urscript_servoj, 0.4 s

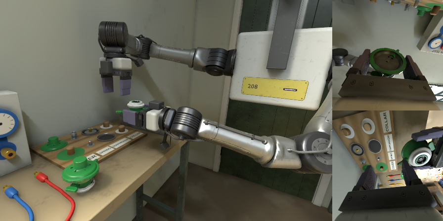R joints 119 73 -114 106 98 -91 29, 461 -440 204, 1 0 -100, -5 100 0, 66. L joints 48 -15 -63 71 91 -24 -52, 457 -355 140, 5 -100 0, 100 5 0, 78. Torso joints 254. Base. Camera 842 -6 294, -82 -51 -27, -53 84 4
servoj([2.0690, 1.2737, -1.9901, 1.8522, 1.7191, -1.5846, 0.5000]) # right
rq_move(75) # right
servoj([0.8308, -0.2659, -1.1004, 1.2320, 1.5821, -0.4168, -0.9011]) # left
rq_move(43) # left
set_torso([0.254])
set_base([0.000, 0.000, 0.0000])

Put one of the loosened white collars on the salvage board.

servoj([2.0715, 1.1684, -1.9849, 1.9569, 1.7648, -1.5426, 0.6961]) # right
servoj([0.8302, -0.2669, -1.0993, 1.2307, 1.5848, -0.4171, -0.9053]) # left
rq_move(70) # left
